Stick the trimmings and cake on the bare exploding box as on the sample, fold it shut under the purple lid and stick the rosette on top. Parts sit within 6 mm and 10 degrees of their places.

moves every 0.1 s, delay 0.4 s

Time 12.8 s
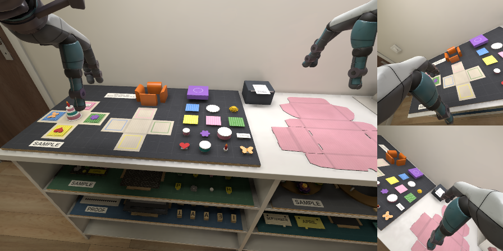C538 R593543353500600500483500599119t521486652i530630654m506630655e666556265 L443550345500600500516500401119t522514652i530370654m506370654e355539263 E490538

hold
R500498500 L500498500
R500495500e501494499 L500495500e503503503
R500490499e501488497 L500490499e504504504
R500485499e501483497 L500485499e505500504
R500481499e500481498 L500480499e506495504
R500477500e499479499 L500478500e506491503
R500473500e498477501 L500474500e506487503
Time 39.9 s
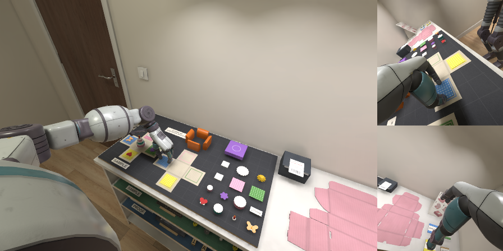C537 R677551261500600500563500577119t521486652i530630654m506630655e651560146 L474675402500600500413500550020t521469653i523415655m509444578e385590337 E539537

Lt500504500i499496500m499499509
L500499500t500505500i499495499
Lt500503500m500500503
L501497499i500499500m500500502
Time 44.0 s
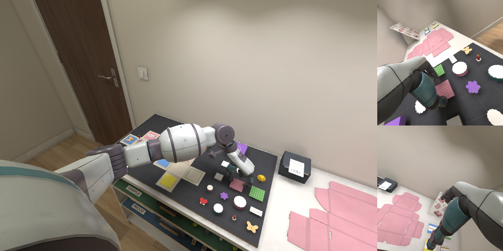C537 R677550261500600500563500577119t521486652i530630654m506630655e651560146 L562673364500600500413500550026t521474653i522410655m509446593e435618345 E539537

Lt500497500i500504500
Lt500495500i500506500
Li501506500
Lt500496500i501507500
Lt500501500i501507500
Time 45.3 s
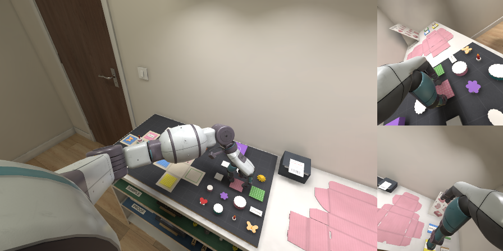C537 R677551261500600500563500577119t521486652i530630654m506630655e651560146 L562673364501600500414500550019t522470653i523416655m509446590e435618345 E539537

L495495505
L489495509m500500496
L481496515
L472497522
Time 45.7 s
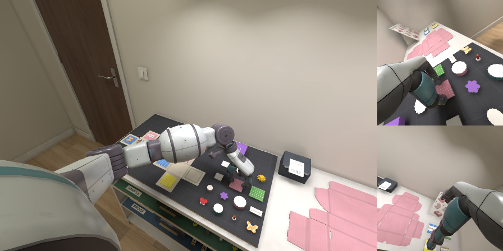C537 R677551261500600500563500577119t521486652i530630654m506630655e651560146 L562673364500600500414500550019t522470653i523416655m509446585e435618345 E539537

L464497528m500499498e475486502
L461498530e474485502
L460498531
L460500531
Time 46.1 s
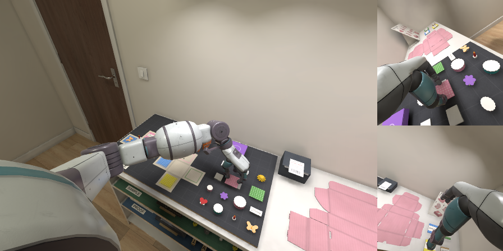C537 R677551261500600500563500577119t521486652i530630654m506630655e651560146 L554671371501600500414500551019t522470653i523416655m509446581e429615346 E539537

L460499532
L460500531
L460501531
L460501531500499500500
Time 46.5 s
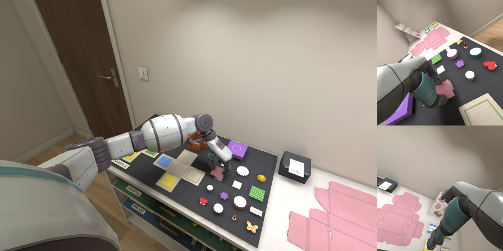C537 R677550261500600500563500577119t521486652i530630654m506630655e651560146 L538670384501600500414501550019t522470653i523416655m509445579e419610346 E539537

L461502532
L463503529e490489501
L468503526
L475503520
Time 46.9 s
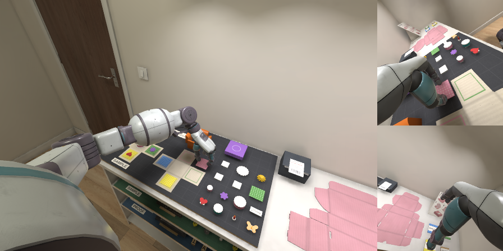C537 R677550261500600500563500577119t521486652i530630654m506630655e651560146 L523670395501600500414501550019t522470653i523416655m509445579e414606346 E539537

L482505513
L490504508
hold
L499500501
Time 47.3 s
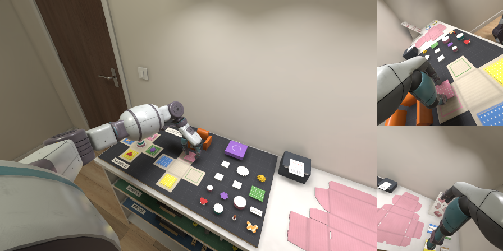C537 R677551262500600500563500577119t521486652i530630654m506630655e652560146 L509671407502600500413501550019t522470653i523416655m509445579e410603346 E539537

hold
hold
L500503498
L500506498500501501500
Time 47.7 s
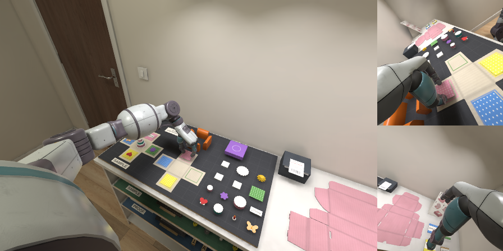C537 R677551262500600500563500577119t521486652i530630654m506630655e651560146 L505673410501600500413501550019t522470653i523416655m509445579e409602346 E539537

L500506498
L500504500
L500503500
L500503500
hold
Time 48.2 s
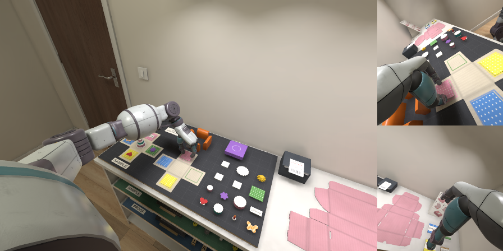C537 R677551262500600500563500577119t521486652i530630654m506630655e651560146 L505674410500600500414500550019t522470653i523416655m509445579e410603346 E539537

hold
Lt501488497m500499500
L500500500t500492498i501509498m500500503
L500499500t500498499i500501499m500501508
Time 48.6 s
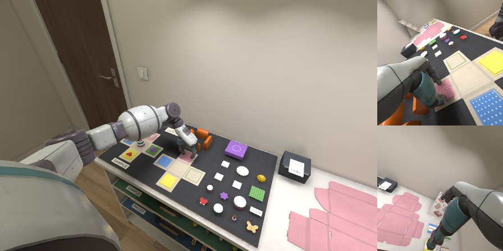C537 R677551262500600500563500577119t521486652i530630654m506630655e651560146 L505675410500600500414500550019t522470653i523416655m509445579e410603346 E539537

Lt500503500i499495500m500501509
L500499500t500503500i499494500
L500499500t500504500i499495500
L501497499t500502500i500499500m500500503
L503496498m500500503
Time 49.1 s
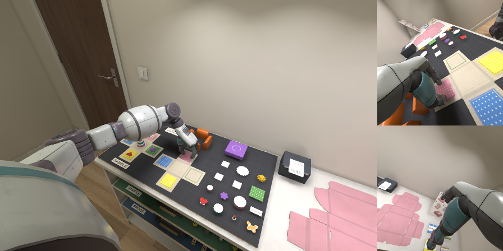C537 R677551262500600500563500577119t521486652i530630654m506630655e651560146 L505675410500600500414500550020t521470653i523415655m509446585e410603346 E539537

L506497496m500500503
L509500495m500500502
L508504496m500500502
L505506498
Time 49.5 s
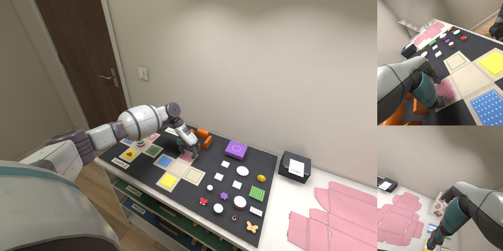C537 R677551262500600500563500577119t521486652i530630654m506630655e651560146 L505674409500600500414500551025t521474653i522410655m509446590e410603346 E539537

L502505499
hold
Lt500499500
hold
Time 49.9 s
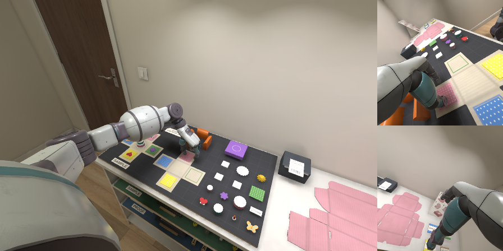C537 R677551262500600500563500577119t521486652i530630654m506630655e651560146 L508675408500600500414500550025t521474653i522410655m509446593e411604346 E539537

L500502500
L500499500
L501495499
L508490495
L516486488
L527487479
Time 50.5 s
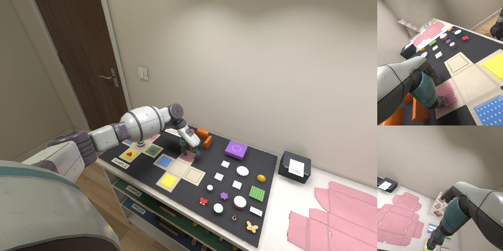C537 R677551262500600500563500577119t521486652i530630654m506630655e651560146 L508675408500600500414500551025t521474653i522410655m509446593e411604346 E539537

L537490473e506502502
L544493468
L546494467
L546495466
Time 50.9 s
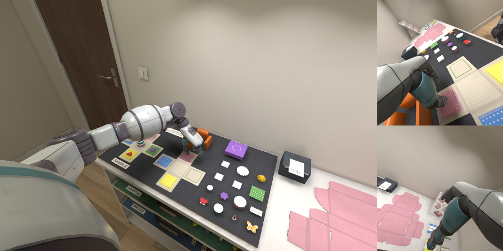C537 R677551262500600500563500577119t521486652i530630654m506630655e652560146 L513671404500600500414500550025t521473653i522411655m509446593e411604346 E539537

L546497466
L546499465
L547499465
L547500466e527511501
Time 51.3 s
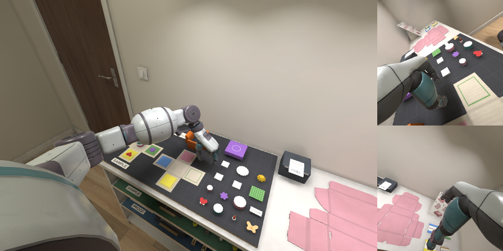C537 R677550261500600500563500577119t521486652i530630654m506630655e651560146 L531667391500600500414500550025t521473653i522411655m509446593e415606347 E539537

L547501466
L546501466
L545503466
L543504468
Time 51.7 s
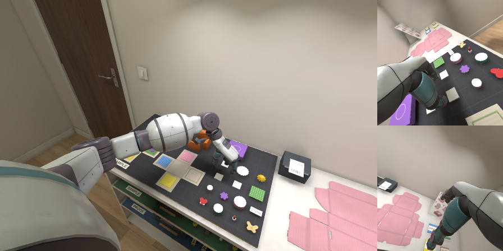C537 R677550261500600500563500577119t521486652i530630654m506630655e651560146 L550667376500600500414500551025t521473653i522411655m509446593e426612347 E539537

L540505471
L531508477
L521510484
L510510492
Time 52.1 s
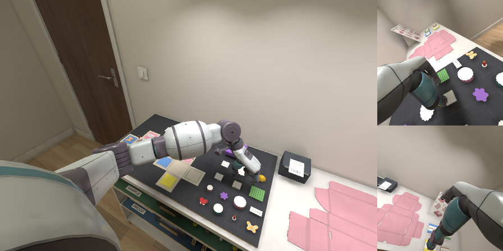C537 R677550261500600500563500577119t521486652i530630654m506630655e651560146 L572668360500600500414500551025t521473653i522411655m509446593e443618347 E539537

L503509497
L500507501
L500505501
L500503500
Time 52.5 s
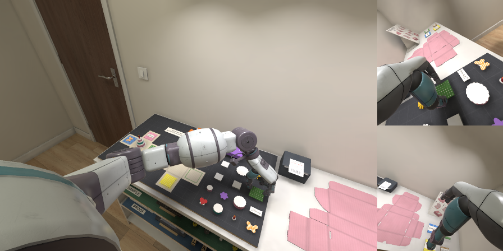C537 R677551261500600500563500577119t521486652i530630654m506630655e651560146 L581671353500600500414500551025t521473653i522411655m509446593e450621345 E539537

hold
hold
hold
Lt500497500i500505500
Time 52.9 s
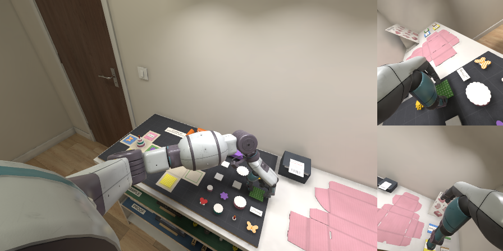C537 R677550261500600500563500577119t521486652i530630654m506630655e651560146 L582673352500600500414500551025t521473653i522411655m509446593e451623344 E539537

Lt500495500i500506500
Li501507500
Lt500495500i501508500
Lt500501500i501508500
Li501508500
Lt500498500i501505499
Lt500492499i501509498m500500498
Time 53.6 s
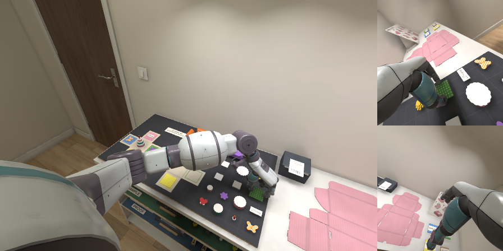C537 R677550261500600500563500577119t521486652i530630654m506630655e651560146 L582673352500600500414500551021t521471653i522414655m509446593e451623344 E539537

L498503501t501488498i502513496m500501496
Lt501485497i502515496
Lm500500496
L498502501m500500496
L498501501m500500496
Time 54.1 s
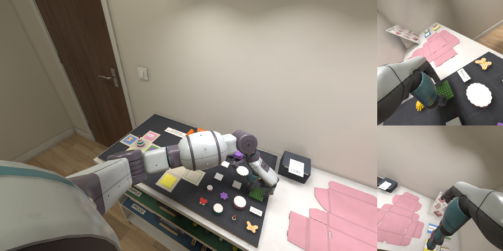C537 R677551261500600500563500577119t521486652i530630654m506630655e651560146 L582673352501600500414501551020t521472654i523418656m509446593e451623344 E539537

L498499501m500500496
L497496501
L496492502m500500496
L490488504
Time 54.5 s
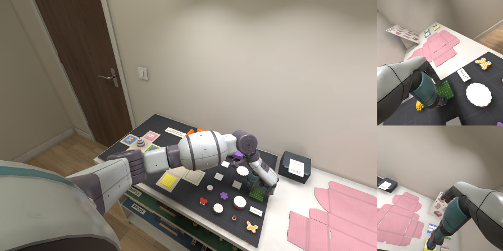C537 R677551261500600500563500577119t521486652i530630654m506630655e651560146 L582673352501600500414501551019t521471654i523417656m509446587e451623344 E539537

L481485507m500499497
L469485511e470487506
L457487516
L450490519m500499498
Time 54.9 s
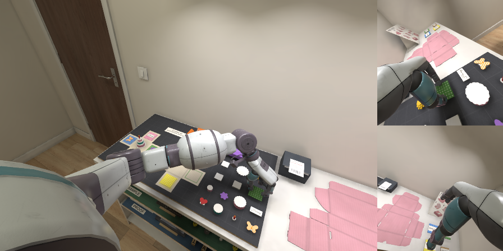C537 R677550261500600500563500577119t521486652i530630654m506630655e651560146 L580671353500600500414500551019t521471654i523417656m509446582e449621345 E539537

L449494519
L449496518500501500500
L449498519
L449501519
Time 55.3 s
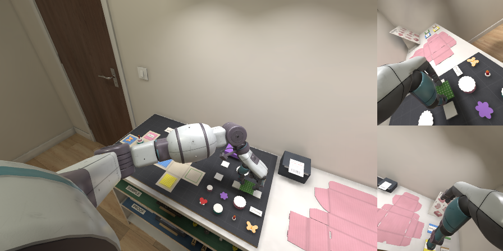C537 R677550261500600500563500577119t521486652i530630654m506630655e651560146 L568666357500600501414500551020t521471654i523417656m509445580e439617347 E539537

L449503519
L449505519
L450507520e465479493
L454511518
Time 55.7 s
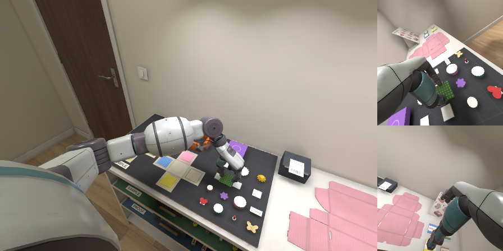C537 R677550261500600500563500577119t521486652i530630654m506630655e651560146 L547663365501600501414500551020t521471654i523417656m509444578e420611346 E539537

L461513515
L472516510
L484515506
L493511503
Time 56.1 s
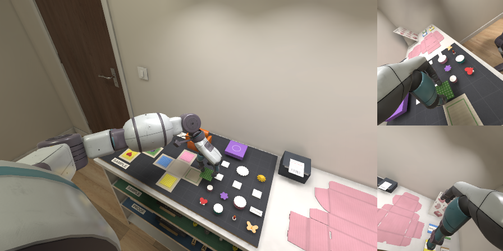C537 R677551261500600500563500577119t521486652i530630654m506630655e651560146 L526666374501600501414501551020t521471654i523417656m509444578e404603343 E539537

L497505501
hold
L500500500
hold
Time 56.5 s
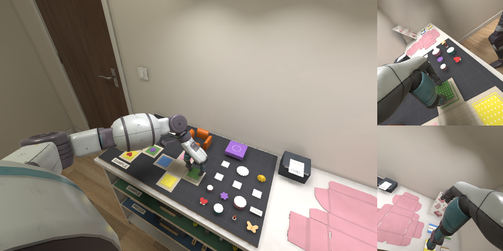C537 R677551262500600500563500577119t521486652i530630654m506630655e652560146 L513672379501600500414501551020t521471654i523418656m509444578e397600340 E539537

L500502500
L500503499499499500500
L500505498
L500505499
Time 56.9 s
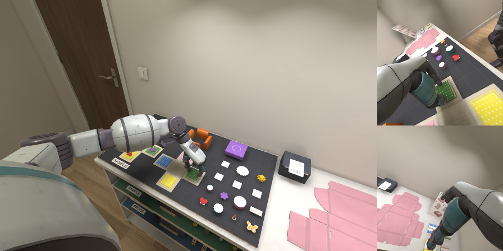C537 R677551262500600500563500577119t521486652i530630654m506630655e651560146 L513673379501600501414500551020t521471654i523418656m509444578e397600340 E539537

L500504500
L500503500
hold
hold
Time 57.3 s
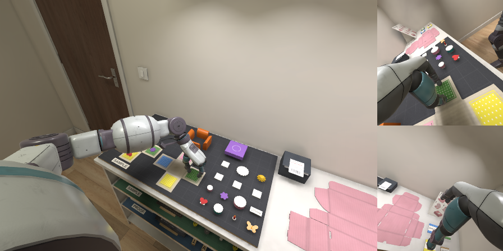C537 R677551262500600500563500577119t521486652i530630654m506630655e651560146 L513675379500600500414501550020t521471654i523418656m509444578e397601340 E539537

Lt501486497
L500500500t501490498i502510497m500501503
Lt500497499i500500498m500501507
Lt500502499i499494499m500501512
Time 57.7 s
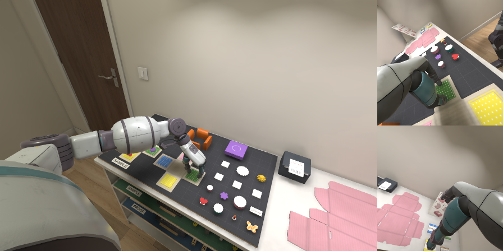C537 R677551262500600500563500577119t521486652i530630654m506630655e651560146 L513675379501600500414501550020t521471654i523418656m509444578e397601340 E539537

L500499500i499493500m500500511
L500498500t500503500i499494500m500500506
L501497500i500498500m499500503
L503496499
L507497496
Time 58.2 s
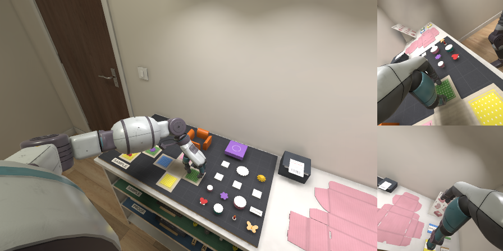C537 R677551262500600500563500577119t521486652i530630654m506630655e651560146 L513675379500600500414501550023t521472653i522412655m509446590e397601340 E539537

L509499494
L508504495
L504507498
L501506499
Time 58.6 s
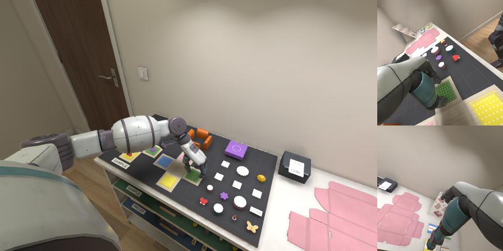C537 R677551262500600500563500577119t521486652i530630654m506630655e651560146 L513674378501600500414501550026t521474653i522410655m508446593e397601340 E539537

hold
hold
L500499500t501499500
L501495501
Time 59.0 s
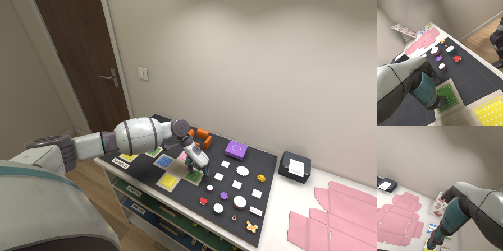C537 R677551262500600500563500577119t521486652i530630654m506630655e651560146 L516675377500600500414500550026t521474653i522410655m508446593e399603340 E539537

L507489502
L515485502
L528486503
L539489505
L547492506
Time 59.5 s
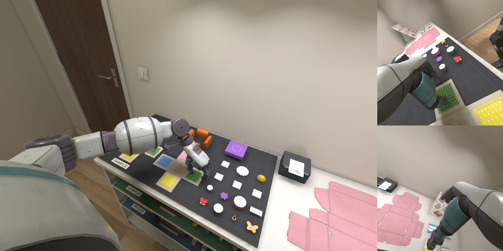C537 R677551262500600500563500577119t521486652i530630654m506630655e651560146 L516674377500600500414500550025t521473653i522410655m508446593e399603340 E539537

L550494507e543512513
L550496507
L550497507
L550500506
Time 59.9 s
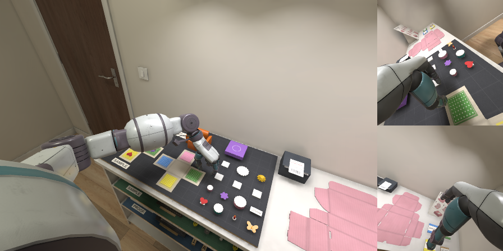C537 R677551262500600500563500577119t521486652i530630654m506630655e652560146 L532668379501600499414501550025t522473653i522410655m508446593e412607344 E539537

L550502506
L548504506
L543506505
L532508504
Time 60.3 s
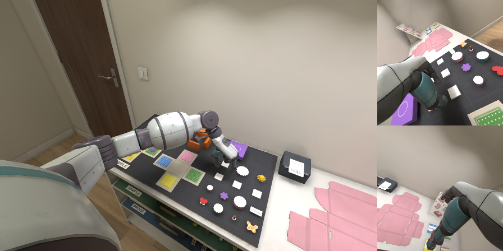C537 R677551262500600500563500577119t521486652i530630654m506630655e652560146 L553667381500600499414501551025t522473653i522410655m508446593e432612349 E539537

L521510503
L510510502501500499500
L503509500
L500507500
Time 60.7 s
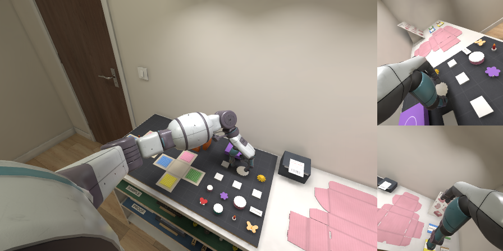C537 R677551262500600500563500577119t521486652i530630654m506630655e651560146 L571669383500600499414500551025t522473653i522410655m508446593e450614350 E539537

L500505500
hold
hold
Lt500501500
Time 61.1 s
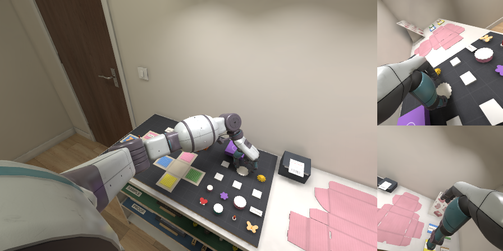C537 R677551262500600500563500577119t521486652i530630654m506630655e651560146 L574673383500600500414501551025t522473653i522410655m508446593e453616349 E539537

hold
Lt500499500i500502500
Lt500496500i500505500
L500501500
Lt500496500i501505500
Lt500496500i501505500
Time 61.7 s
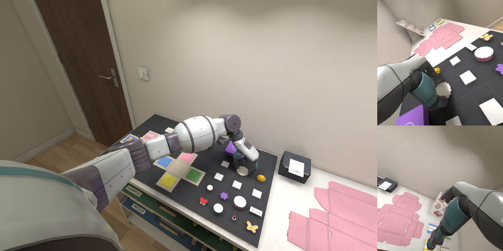C537 R677551262500600500563500577119t521486652i530630654m506630655e651560146 L574673384501600500414501551025t522474653i522410655m508446593e453616349 E539537

Lt500501500i501505500
Lt500499499i500503499
Lt500494499i500507498m500500498
Lt500489498i501511497m501501496
Lt501488498i502512497
